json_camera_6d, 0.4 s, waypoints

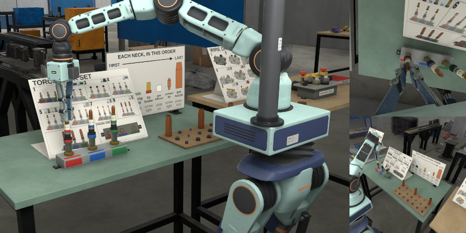R -363 -5 1494, 0 96 27, 43 -25 87, 11. Base. Camera 586, 0 -96 -28
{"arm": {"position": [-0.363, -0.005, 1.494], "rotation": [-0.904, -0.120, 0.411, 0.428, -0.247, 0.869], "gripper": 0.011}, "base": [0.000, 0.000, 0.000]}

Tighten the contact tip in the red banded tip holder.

{"arm": {"position": [-0.363, -0.006, 1.494], "rotation": [-0.591, -0.223, 0.775, 0.806, -0.159, 0.570], "gripper": 0.000}, "base": [0.000, 0.000, 0.000]}
